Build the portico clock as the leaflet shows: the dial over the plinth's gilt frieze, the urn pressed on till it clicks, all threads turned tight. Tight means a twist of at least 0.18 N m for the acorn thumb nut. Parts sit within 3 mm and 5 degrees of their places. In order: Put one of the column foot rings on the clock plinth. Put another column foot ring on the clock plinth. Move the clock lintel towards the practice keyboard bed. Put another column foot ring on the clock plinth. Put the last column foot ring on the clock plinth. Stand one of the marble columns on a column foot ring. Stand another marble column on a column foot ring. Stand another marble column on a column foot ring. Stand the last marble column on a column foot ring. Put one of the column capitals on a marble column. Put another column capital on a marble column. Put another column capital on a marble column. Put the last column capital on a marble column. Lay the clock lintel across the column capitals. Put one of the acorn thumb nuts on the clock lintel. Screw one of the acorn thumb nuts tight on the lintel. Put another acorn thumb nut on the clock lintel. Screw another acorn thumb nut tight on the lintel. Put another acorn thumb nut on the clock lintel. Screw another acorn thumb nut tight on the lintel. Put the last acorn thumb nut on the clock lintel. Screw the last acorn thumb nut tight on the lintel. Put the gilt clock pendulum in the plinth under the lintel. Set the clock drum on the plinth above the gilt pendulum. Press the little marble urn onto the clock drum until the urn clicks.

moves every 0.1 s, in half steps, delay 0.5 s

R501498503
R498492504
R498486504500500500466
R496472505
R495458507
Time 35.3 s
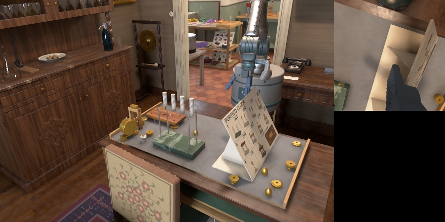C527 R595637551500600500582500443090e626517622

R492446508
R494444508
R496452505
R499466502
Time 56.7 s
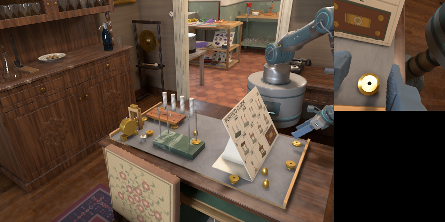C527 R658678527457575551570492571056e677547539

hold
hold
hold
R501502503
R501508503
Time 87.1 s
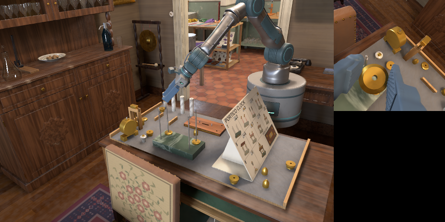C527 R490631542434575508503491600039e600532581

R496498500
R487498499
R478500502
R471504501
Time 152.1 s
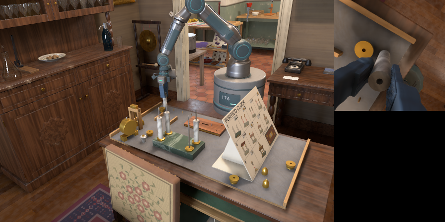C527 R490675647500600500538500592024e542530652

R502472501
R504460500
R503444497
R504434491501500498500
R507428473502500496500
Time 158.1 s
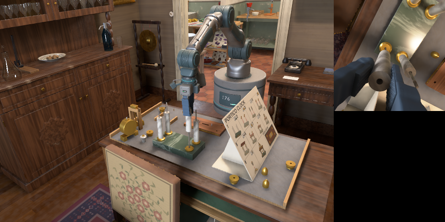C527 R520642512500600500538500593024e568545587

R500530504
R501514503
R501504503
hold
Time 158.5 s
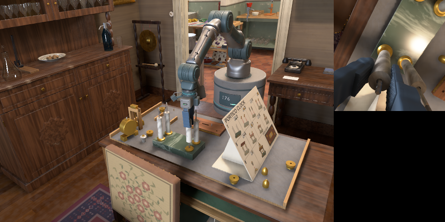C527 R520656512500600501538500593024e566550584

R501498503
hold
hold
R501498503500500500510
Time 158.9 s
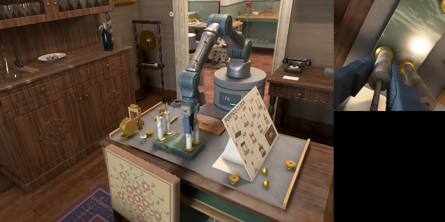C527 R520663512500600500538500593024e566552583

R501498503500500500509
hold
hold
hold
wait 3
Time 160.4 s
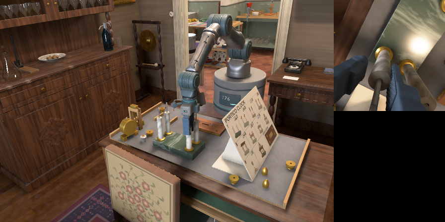C527 R520661512500600500538500593033e566551583

R432436554484538491500
R418454568485542494519
R411476580488544493500
R409494583490544494500
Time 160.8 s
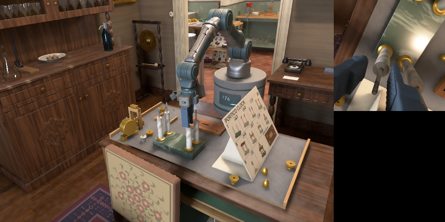C527 R518647514501600496544503590033e566543590

R415514586492542494500
R421530582492542494500
R431552577492540492500
R440572572495540491500
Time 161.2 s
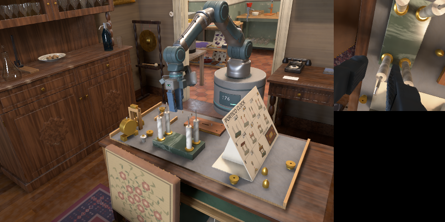C527 R503636525504599484567509573034e560536602

R451590566497538492500
R460600559497534492500
R471604553497530492500
R478604547497528492500
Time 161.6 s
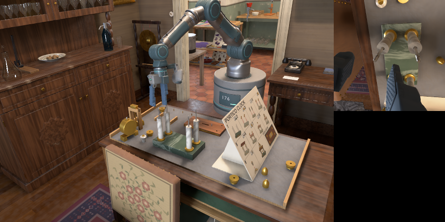C527 R486640542503597476587509549052e551537611

R484590539498522495500
R487574531499516497500
R492548520501510498500
R496530514500506500500
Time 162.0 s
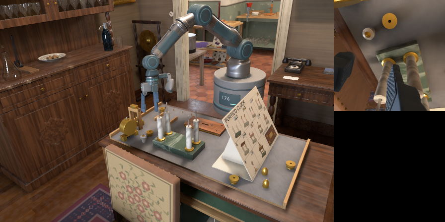C527 R475659555503596473597504525052e540546614

R500510506
hold
R503496499500500500500
hold
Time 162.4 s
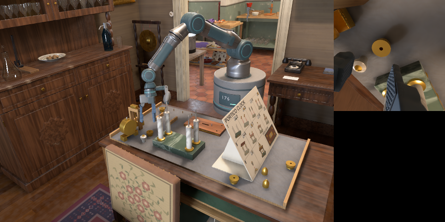C527 R472678562503596471599500510052e534555615

hold
hold
R504496502
hold
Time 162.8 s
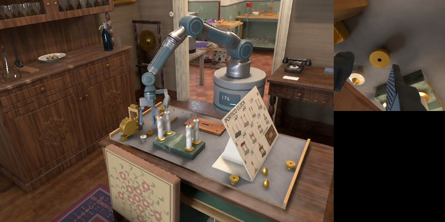C527 R471680563503596471600500509052e533556615

R506494500
hold
R504496500
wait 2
R503502499
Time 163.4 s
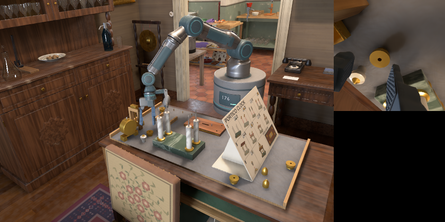C527 R471680563503596471600500508052e533556615

R503508497
R503516493
R502522490
R503528488
R505534489
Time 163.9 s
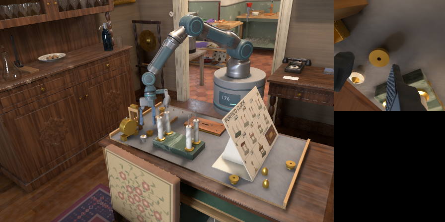C527 R471680563503596471600500509052e533556615

R505532489
R504530491
R502524494
R502518496
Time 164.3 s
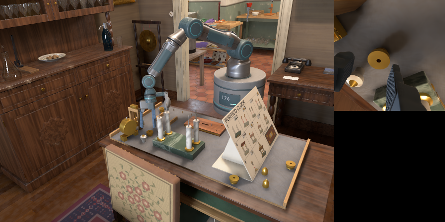C527 R471685561503596471600499509052e532560613

R501512498
R501506498
R502502501
R502500501
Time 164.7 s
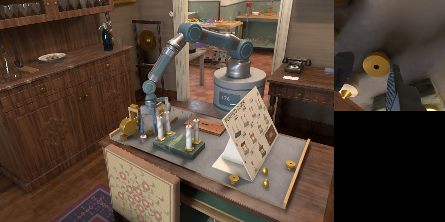C527 R471692559503596471600499509052e530565611

R502498501500502500460
R502498501500500500460
R502496501500500500460
R502496501500500500462
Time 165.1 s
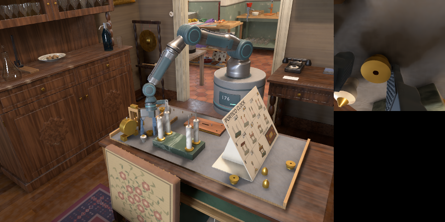C527 R471695559503596471600500509052e530567611

hold
hold
R504492502
R504488502
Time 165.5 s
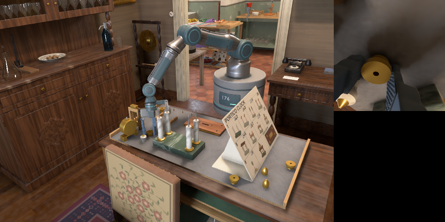C527 R471695559503596471600499508036e530567611

R502476501
R503462499
R504442500
R509428499
R512412498
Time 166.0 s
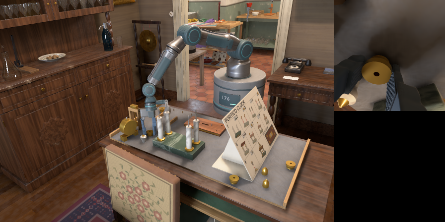C527 R471694559503596471600499508036e530566611

R517402496
R523392492501498498500
R530388491
R535386489
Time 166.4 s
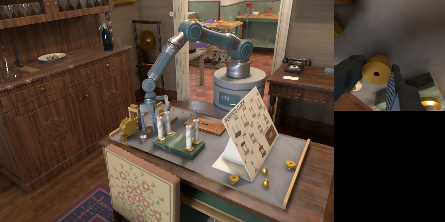C527 R471684559503596471600500508036e533559613

R540386486
R546390482499498497500
R553400477
R558420470
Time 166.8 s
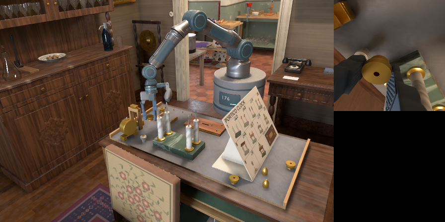C527 R475663557503596471600499509036e540546615

R563442463500500500500
R561468463499502502500
R552486468
R537500479
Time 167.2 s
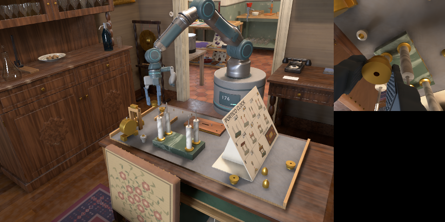C527 R484641554504595470600498509036e551532617

R522504488500500500500
R511504494
hold
hold
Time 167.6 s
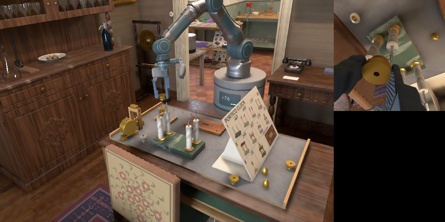C527 R496634546503595470600499508036e560526616

hold
hold
R502498505
R501500509
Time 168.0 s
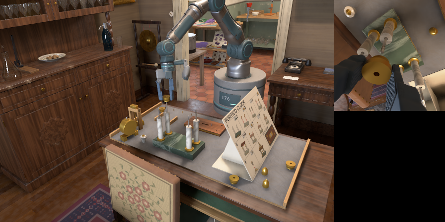C527 R498635544503595470600499508036e561526615

R500504511
R501508513501500503500
R502512512
R503512508
R502516505
R503522503
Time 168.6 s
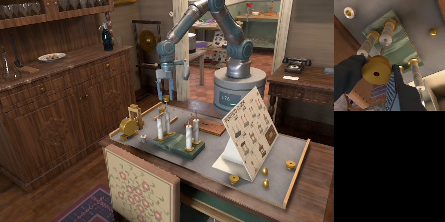C527 R498635546503595470600499508036e561526616

R502526501
R504528502
R504528502
R504530502
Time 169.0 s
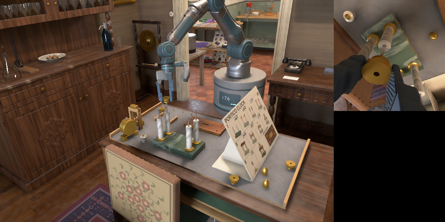C527 R498639547502596471600500508036e560526616

R504528502
R504526502
R504520502
R504514502
